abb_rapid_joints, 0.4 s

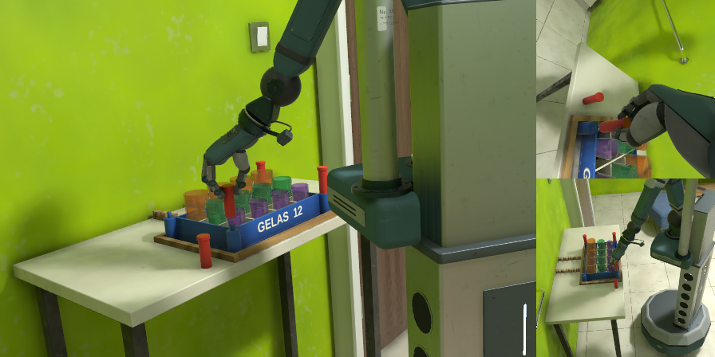R joints -61 7 143 -11 -31, 267 361 140, 34 -3 -94, 9 100 0, 15, tips 15 30 124, 22 61 125, 4 60 125. Torso joints 612. Base. Camera -848 504 411, 96 -19 -22, -22 -97 -8
MoveAbsJ [-60.7,6.9,142.8,-11.2,-31.1], vmax, fine, tool0;
g_MoveTo 15.4;
Set_thumb [15.1,30.0,124.1];
Set_index [21.6,60.6,125.4];
Set_middle [3.7,60.1,125.3];
Set_torso [611.8];
Set_base [0.0,0.0,0.0];

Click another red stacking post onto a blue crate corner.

MoveAbsJ [-60.5,10.7,134.3,3.0,-29.6], vmax, fine, tool0;
g_MoveTo 0.5;
Set_thumb [16.0,37.5,122.3];
Set_index [20.9,54.9,123.2];
Set_middle [3.9,57.3,124.0];
